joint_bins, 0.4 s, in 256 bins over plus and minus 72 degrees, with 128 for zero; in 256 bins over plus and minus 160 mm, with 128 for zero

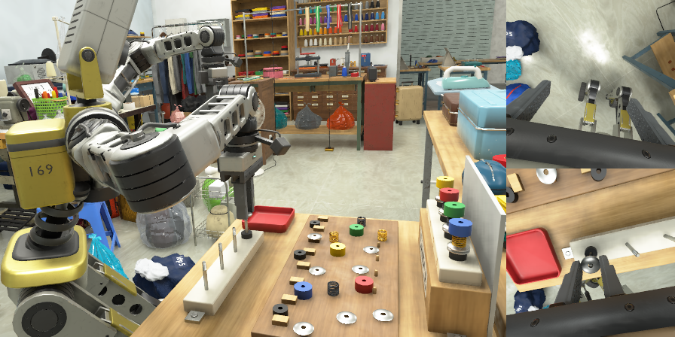R joints 124 83 -108 135 -76 98 -88, 290 -305 80, 0 0 -100, -65 -76 0, 26. L joints 135 44 -110 99 123 -97 52, 404 199 212, 0 0 -100, 0 -100 0, 110. Torso joints 283. Base. Camera 32 -1014 377, 35 89 -27, 92 -38 -6

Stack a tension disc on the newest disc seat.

125 129 126 129 124 125 128 1 128 128 128 128 128 128 128 255 128 128 128 128
